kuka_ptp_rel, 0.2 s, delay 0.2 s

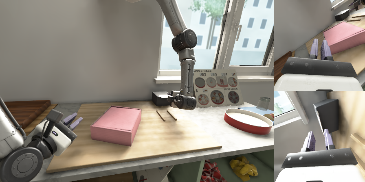R joints -28 21 -73 44 -74 -104 87, -75 -351 108, 79 -58 -19, -10 18 -98, 30. L joints 0 33 -120 51 46 94 115, -19 222 151, 43 -90 11, -67 -40 -62, 13. Torso joints 755. Base. Camera -425 363 378, 64 -71 -29, -74 -68 3

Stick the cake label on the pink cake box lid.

R: PTP_REL {A1 0.87, A2 0.94, A3 0.35, A4 0.53, A5 0.32, A6 1.18, A7 -0.34}
